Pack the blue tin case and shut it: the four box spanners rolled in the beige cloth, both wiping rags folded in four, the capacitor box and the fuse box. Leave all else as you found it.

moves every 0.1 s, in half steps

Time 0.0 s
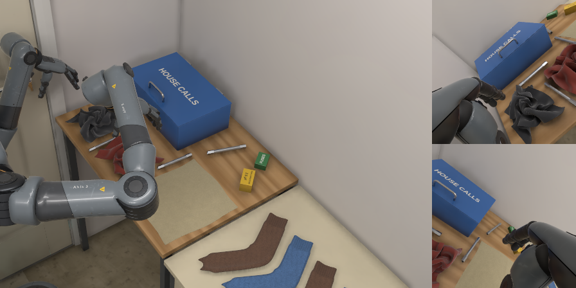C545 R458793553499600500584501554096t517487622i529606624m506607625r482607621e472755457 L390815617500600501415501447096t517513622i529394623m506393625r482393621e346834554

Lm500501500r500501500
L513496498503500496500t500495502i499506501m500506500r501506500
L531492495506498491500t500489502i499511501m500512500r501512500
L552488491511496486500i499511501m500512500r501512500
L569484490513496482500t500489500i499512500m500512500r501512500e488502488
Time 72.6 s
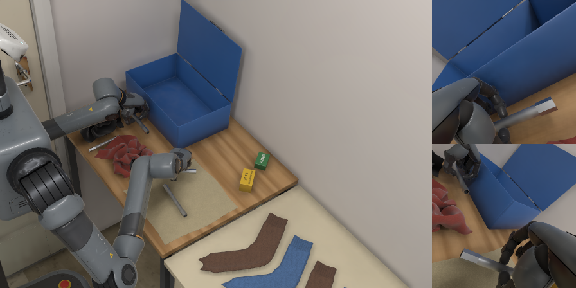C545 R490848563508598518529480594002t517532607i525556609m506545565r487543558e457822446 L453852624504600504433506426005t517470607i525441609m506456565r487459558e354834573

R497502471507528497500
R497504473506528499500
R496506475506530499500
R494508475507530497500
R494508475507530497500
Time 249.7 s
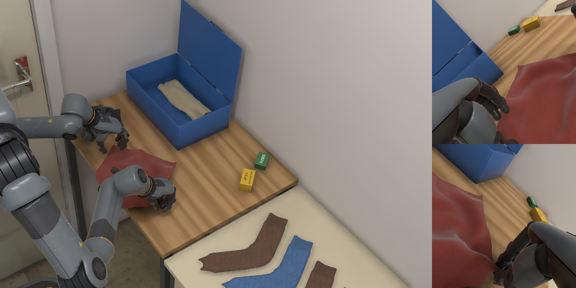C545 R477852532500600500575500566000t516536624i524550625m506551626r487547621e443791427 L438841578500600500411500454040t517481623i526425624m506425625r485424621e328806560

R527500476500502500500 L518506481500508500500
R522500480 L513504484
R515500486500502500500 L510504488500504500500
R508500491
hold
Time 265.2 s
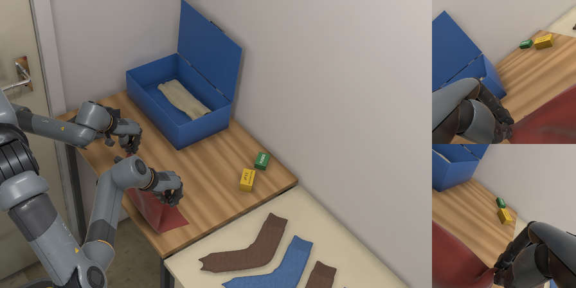C545 R484830520505600503584494553000t516536624i524550625m506551626r487547621e444782416 L455830566505600503421506439000t515460624i524448625m506450624r487453621e348803577

R512528510500500502500 L515530509500502502500
R512528510499500504500 L513530508498502502500
R513530508497500504500 L513528508497502504500
R513530508 L513528508
R513530508 L513530508498504502500
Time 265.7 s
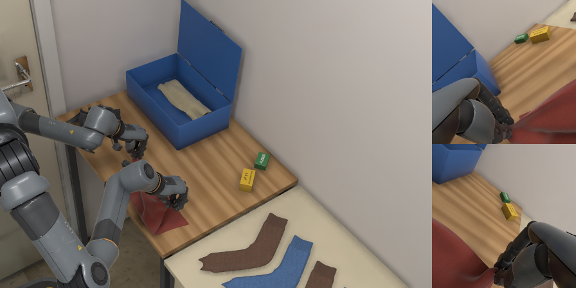C545 R488839523503600502585497553000t516536624i524550625m506551626r487547621e445785421 L459839568502600502419503441000t515460624i524448625m506450624r487453621e351803577

R511530508500500502500 L511532508
R509530506 L509530508
R509530506498500502500 L509530506500502500500
R511530506498500502500 L509532506500502502500
R511530506500500502500 L509530508498502502500e509496506
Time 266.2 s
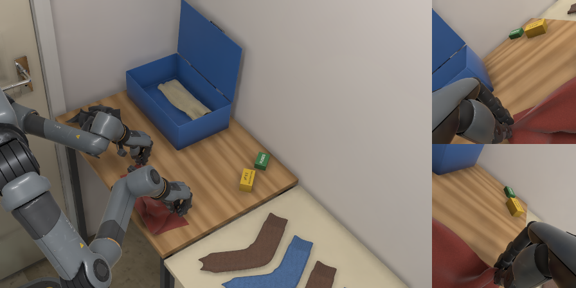C545 R491847525501600500585499553000t516536624i524550625m506551626r487547621e445788425 L462847570501600501418501443000t515460624i524448625m506450624r487453621e353803577

R509526506500500502500 L509524506498502502500e509496508
R508518503 L507518505
R504508501
hold
L498500500
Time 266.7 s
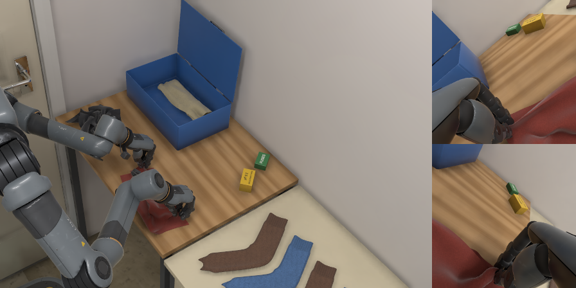C545 R492852525500600500585500553000t516536624i524550625m506551626r487547621e445789427 L463851571500600500417500444000t515460624i524448625m506450624r487453621e354802578

hold
hold
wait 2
R500502502 L502500502
R503504505 L503502507500502500500
R505504507 L506504509
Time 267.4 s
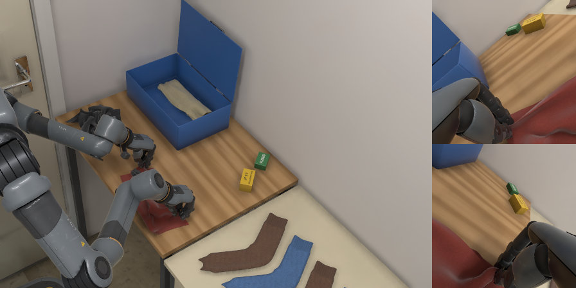C545 R492852526500600500585500553000t516536624i524550625m506551626r487547621e446789427 L464852572500600500417500444000t515460624i524448625m506450624r487453621e354802578

R506504509 L508506512500502500500
R506506509 L510506512500502500500
R506506509e508498510 L510506514500502500500
R506506509 L508506514500502500500
R507506507 L506508513500502500500
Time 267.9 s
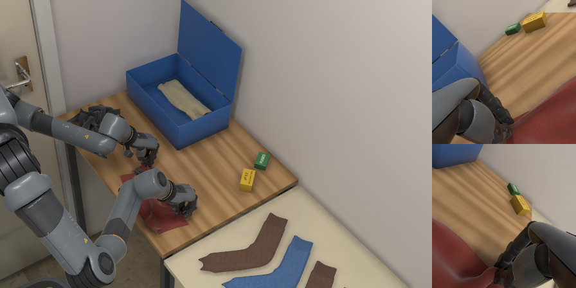C545 R494853528500600500585500553000t516536624i524550625m506551626r487547621e447790430 L466853575500600500416500446000t515460624i524448625m506450624r487453621e356801579

R505506507 L506506509
R505504505 L505502507500502500500
hold
L500500502
hold
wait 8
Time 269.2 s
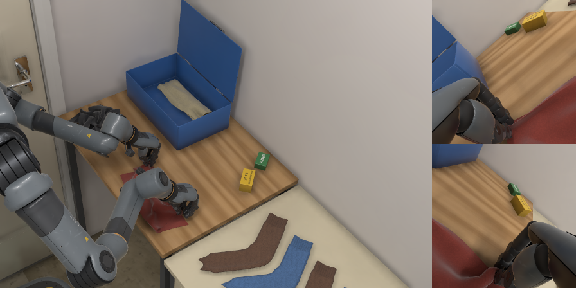C545 R495855530500600500585500553000t516536624i524550625m506551626r487547621e447790432 L467854576500600500415500447000t515460624i524448625m506450624r487453621e357801580

R506504501 L506504503
R509506504 L511506506
R511506504 L515506507
R511506504 L513506506
R508502503 L508504503
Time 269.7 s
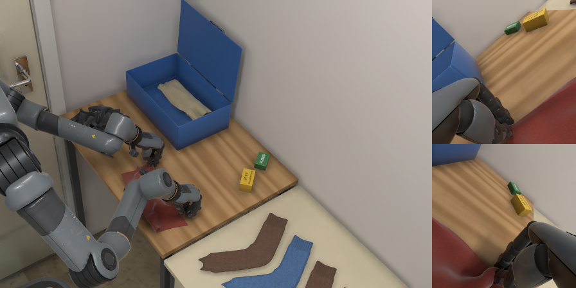C545 R498856531500600500585500553000t516536624i524550625m506551626r487547621e448790433 L470856578500600500415499447000t515460624i524448625m506450624r487453621e360801580

hold
R500500500
hold
Ri498482491
Rt504524490i499488495m500494496r500504501 Lt505478490i499514494m500503498r500496500
Rt502506496i500504499m500507499r499514502 Lt503496497i500498500m500493500r499486502
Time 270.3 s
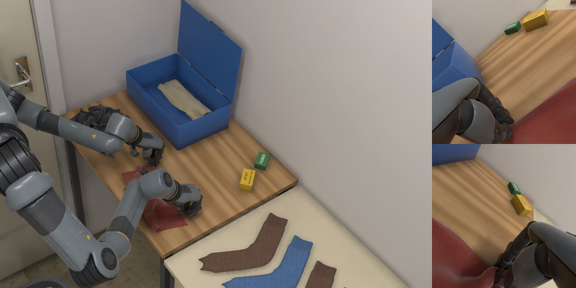C545 R498856531500600500585500553000t516536624i524550625m506552626r487549621e448790434 L470856578500600500415500447000t515460623i524447625m506449624r487451621e360801580

Rt501490499i501515501m500519501r499516500 Lt502511500i501488500m500486501r499484501
Rt501486500i502518501m500514500r498517499 Lt502515500i501485499m500489499r498482501
Rt501484501i502517500m500513499r499511499 Lt501518501i501487498m500487500r499491499
Rt500492500i501509499m500505498r499508500 Lt500509500i501493499m500493500r500495499
Rt500498500m500503499 Lt500502500m500496501
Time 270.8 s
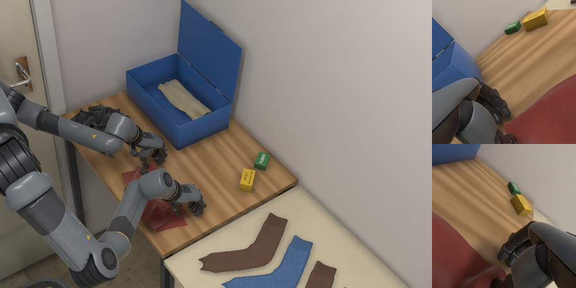C545 R498856531500600500585500553031t517523623i526570625m506570624r485569621e448790434 L470856578500600500415500447027t517475623i525432624m506432624r486433621e360801580

hold
hold
Ri500499500
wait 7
R502488498 L500488502
R503474496 L502474502
R503462492500498500500 L500462502
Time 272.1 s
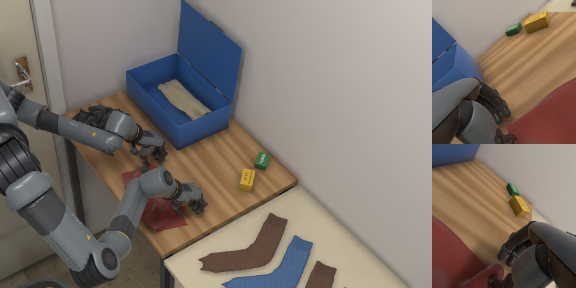C545 R498853531500600500585500553030t517523623i526570624m506570624r485571621e449790433 L470853578500600500415500447026t517474623i525432624m506432624r486432621e360800580

R500454488500496500500 L496454499
R495450481500492500500 L491452494
R490454478500486500500 L484454489e490496510
R488456476500484502500 L480454486
R488456476500484502500 L482456487
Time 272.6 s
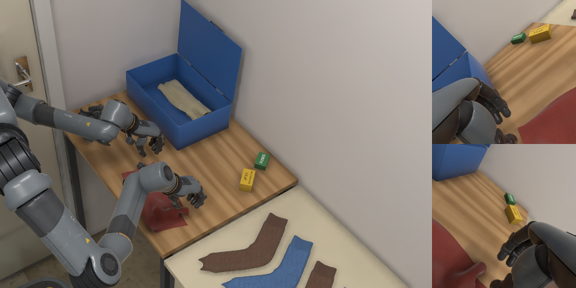C545 R497841525500600500579500561030t517523623i526570624m506570624r485571621e451783424 L467841576500600500415500447026t517474623i525432624m506432624r486432621e357800582

R489466482500486500500 L486466487
R492474486500490500500e510472477 L490474490
R495486493 L492486497
L498496500
hold
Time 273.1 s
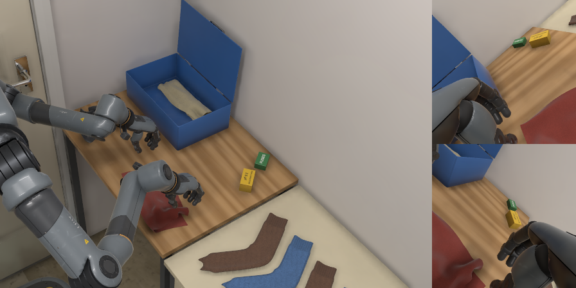C545 R495835522500600500574500567030t517523623i526570624m506570624r485571621e452777419 L465835574500600500415500447026t517474623i525432624m506432624r486432621e356800583

hold
R508508501503500496500
R515518505506500491500
R523530510510502488500
R528538511515504484500
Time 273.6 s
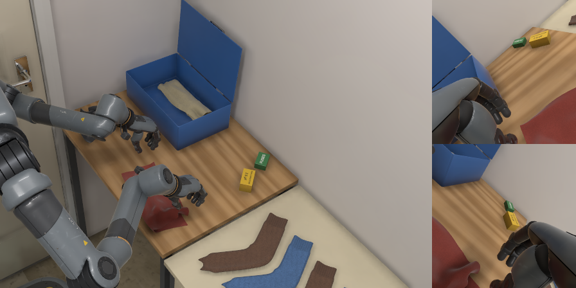C545 R498839524506600504574493566030t517523623i526570624m506570624r485571621e450780420 L465835574500600500415500447026t517474623i525432624m506432624r486432621e356800583

R530540511515504482500
R528538513515502484500
R523532510513502486500
R517524507508502489500
R509512504505500493500
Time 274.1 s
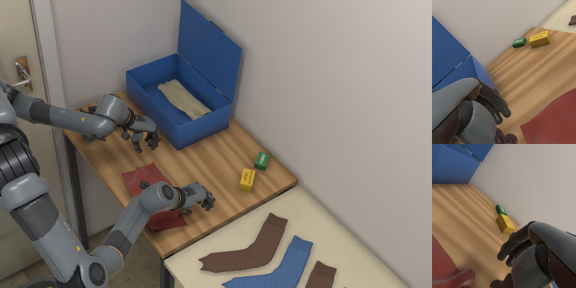C545 R505847527518597515574477563030t517523623i526570624m506570624r485571621e443789424 L465835574500600500415500447026t517474623i525432624m506432624r486432621e356800583

R504504501
hold
hold
R497502504
R497504506
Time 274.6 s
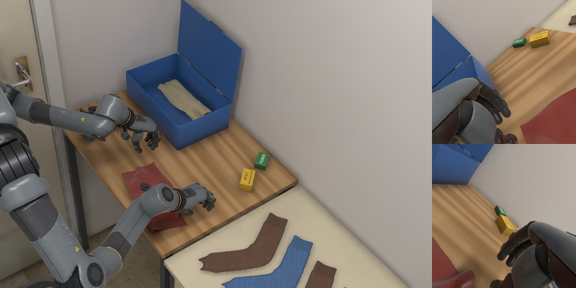C545 R506848527520597517574474562030t517523623i526570624m506570624r485571621e442790424 L465835574500600500415500447026t517474623i525432624m506432624r486432621e356800583

R499506508
R498508510
R498510512
R496510511
R496508511
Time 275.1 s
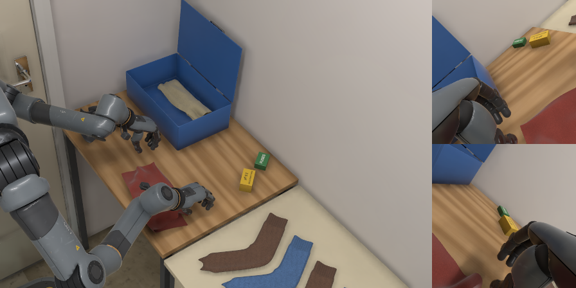C545 R505851530520597517574474562030t517523623i526570624m506570624r485571621e441792427 L465835574500600500415500447026t517474623i525432624m506432624r486432621e356800582

R496508511
R494508511
R492506511
R494506511
R494506511
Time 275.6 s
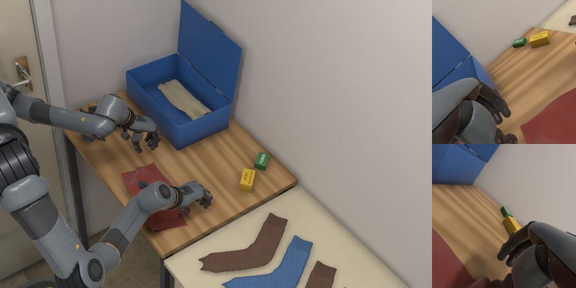C545 R504853533520597517574474562030t517523623i526570624m506570624r485571621e440794430 L465835574500600500415500447026t517474623i525432624m506432624r486432621e356800583

R492508511
R494510509
R495510507
R495510507
R495510505
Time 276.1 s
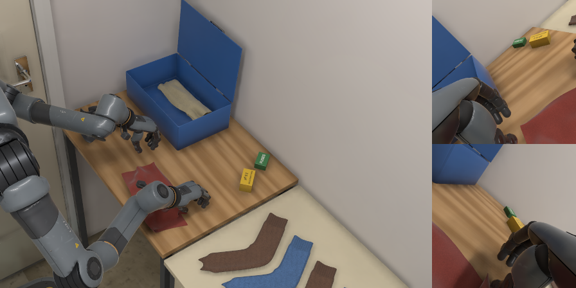C545 R502856536520597517574474562030t517523623i526570624m506570624r485571621e439796432 L465835574500600500415500447026t517474623i525432624m506432624r486432621e356800583

R497508506
hold
hold
hold
R503502496
R503502492
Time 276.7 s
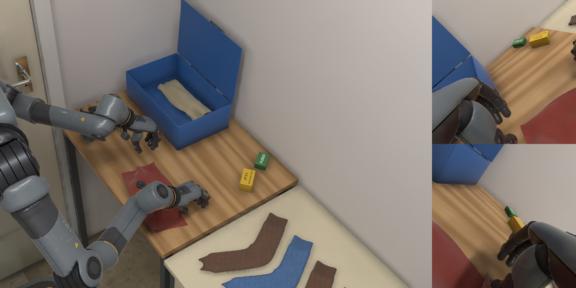C545 R502856536520597517574474562030t517524623i526570624m506570624r485571621e439796433 L465835574500600500415500447026t517474623i525432624m506432624r486432621e356800582

R506502489
R509502485t500499501 L500500500
R511502486
R509502485t499498501
R509502485
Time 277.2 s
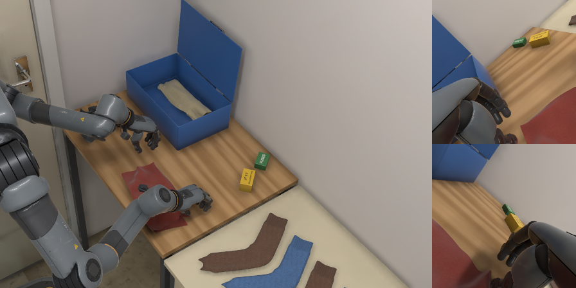C545 R504856532520597517574474562028t518525624i526570624m506570624r485571621e439795431 L465835574500600500415500447026t517474623i525432624m506432624r486432621e356800583

R509502485t499497500
R509502485t499497500
R509502485t499497500e508490489
R509502483t499497500e508490489
R509502485
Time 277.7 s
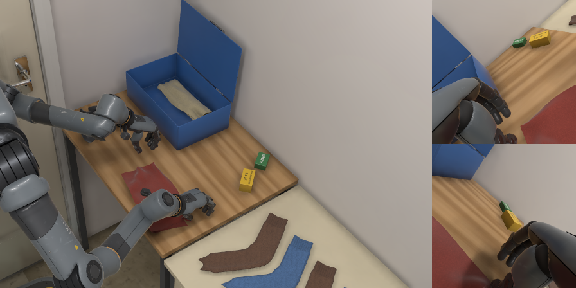C545 R506856529520597517574474562030t517524624i526570624m506570624r485571621e440793428 L465835574500600500415500447026t517474623i525432624m506432624r486432621e356800583

R508502489
R506502491
Rt498497500
hold
hold
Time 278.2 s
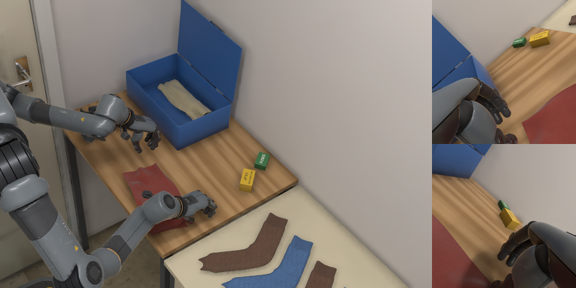C545 R507856527520597517574474562031t516523623i526570624m506570624r485571621e440793427 L465835574500600500415500447026t517474623i525432624m506432624r486432621e356800583

R500498498t499498501 L507500485500508500500t500503500i500498500m500497500r500497500
R500492498 L515502470500516500500t500508500i501492500m500492500r499491500
R500484498t500500501 L522502455500522500500t500514500i501487500m500486500r499486500
R502480498t501502500 L526504444500528500500t500515500i501485500m500485500r499486500
R502478498 L529504440500532498500m500490500
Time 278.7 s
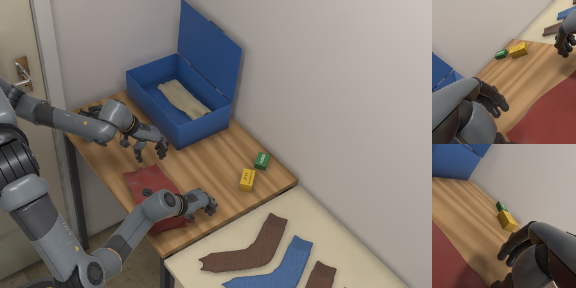C545 R508853526520597517574474562032t516522624i526570624m506570624r485571621e441791426 L470836563499600500407500464054t517488623i527418624m506418625r484418621e360799582

R503478496t501502499 L529504442500532498500
R503480492500498502500 L521502451498532500500e523488508
R504482491498496502500 L513504462498532500500
R504484489498494502500 L507506473498534500500
R507486485498494502500 L502506480498534500500
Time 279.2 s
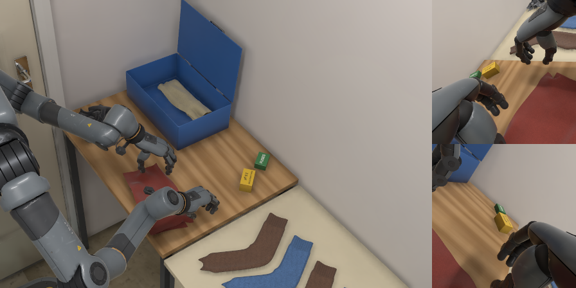C545 R509848524518597516572476565030t516524623i526570624m506570624r485571621e444787422 L474837552500600500400500495060t517491623i527415624m506415625r484415621e366797584

R509486483497494504500 L499506482500534498500
R509488483497494504500 L501506482500534498500
R509488481497494504500 L501506482498534500500
R507490481498492502500 L499506482498532500500
R507488483498492502500 L501506482500532500500
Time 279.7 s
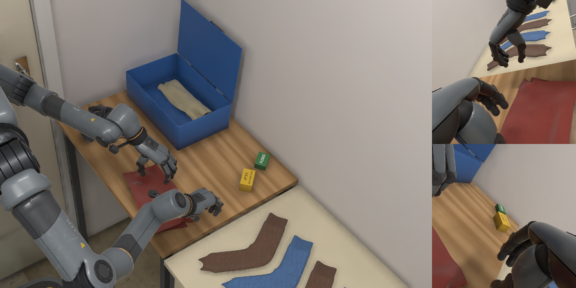C545 R511845519515598515568479570030t516524623i526570624m506570624r485571621e449779418 L474839547500600500404500527060t517491623i527415624m506415625r484415621e367793589

R507488481497494504500 L500506486500534500500
R509488483497494504500 L500506490498534500500
R507490483498494502500 L497508493498534500500
R507490483498492502500 L499508496500532500500
R507490483497492504500 L498508498500532500500
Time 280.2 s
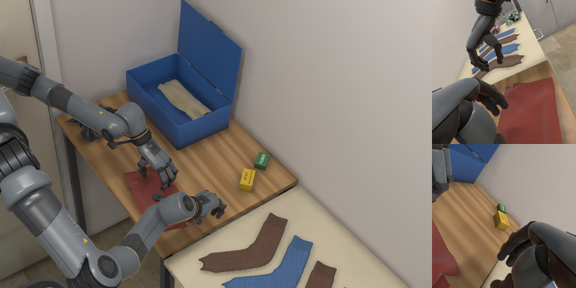C545 R513842514512598514563482575030t516524623i526570624m506570624r485571621e453771414 L474841545500600500417500556060t517491623i527415624m506415625r484415621e372788594

R509488481497494504500 L496510497498534500500
R507490483497494504500 L498510498498534500500
R507488483498492502500 L498508500500532500500
R507490483498494502500 L498508500500532500500
R507490485498496502500 L498508500500528500500
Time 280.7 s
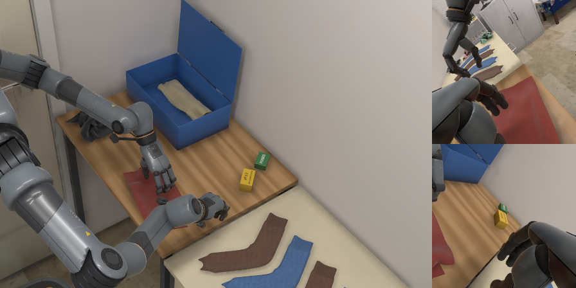C545 R515839509509599512559485579030t516524623i526570624m506570624r485571621e456762412 L473844545500600500438500579060t517491623i527415624m506415625r484415621e377782597

R506492489498496502500 L498506498500520500500e518486503
R503496494 L498502498500510500500
hold
hold
L500506500500502500500t500495500i500504500m500503500r500503500
L500512500500504500500i500502500m500501500r500504500
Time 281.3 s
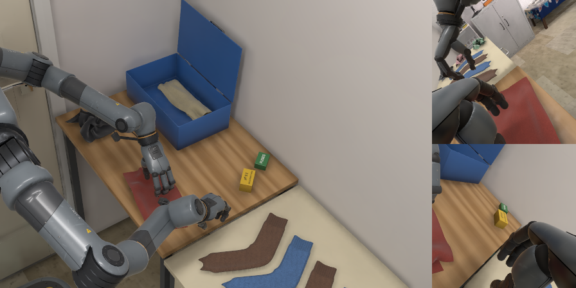C545 R515839508508599511558486580030t516524623i526570624m506570624r485571621e457759411 L473845545500600500444500583059t517491623i527415624m506415625r484416621e380780597

L500516500498506500500t500488500i499506501m500503500
L500520498498508500500t500499500i500501500m500501500
L500522498500510500500t500493500i500505500m500503500
L500522500500510500500t500503500i500501500
L500522500500510500500
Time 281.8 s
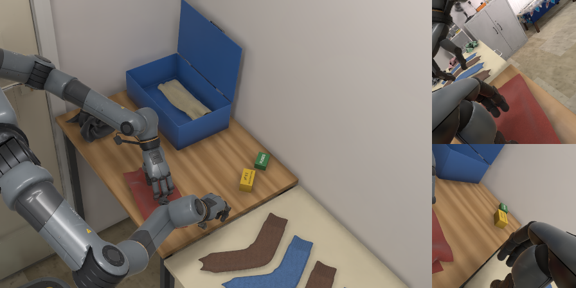C545 R515839508508599511558486580030t516524623i526570624m506570624r485571621e457760411 L473851545500600499451500587046t517483623i526421625m506419625r484419621e382781594

L500522498500508500500i500499500
L500520498500506500500
L500520500
L500518500500502500500
L498514500
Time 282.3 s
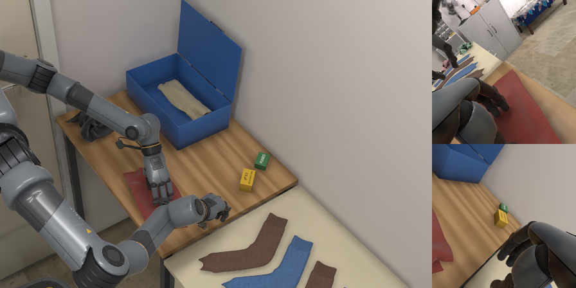C545 R515839508508599511558486580030t516524623i526570624m506570624r485571621e457760411 L473856544500600499456500590050t517486623i527420625m506420625r484419621e384782591

hold
L500502500
hold
hold
L500502500498500498500
L500504500496500497500
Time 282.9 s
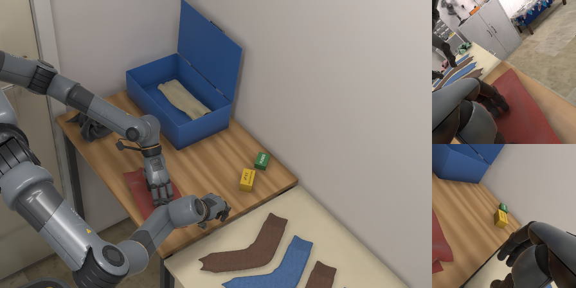C545 R515839508508599511558486580030t516524623i526570624m506570624r485571621e457760411 L473857544500600499456501590050t517486623i527420625m506420625r484419621e384783591

hold
L498504500
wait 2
Lt500495500i500505500m500505500r500505500
hold
Lm500505500r500505500
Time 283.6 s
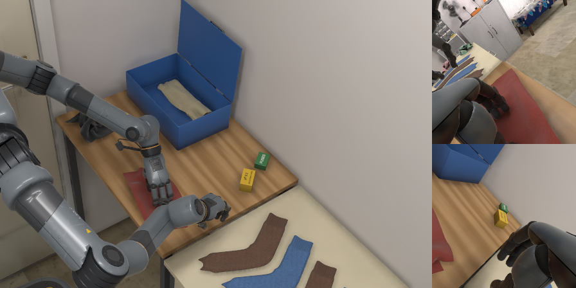C545 R515839508508599511558486580030t516524623i526570624m506570624r485571621e457760411 L473858544501600498456502590045t517485623i526424625m506423625r485423621e384783591

Lt500495500i500505500m500505500r501506500
L500504500i500505500m500505500r501506500
Lt500496500m500505500r501506500
Lt500496500i500505500m500505500r501506500
Lt500495500i500505500m500505500r501506500
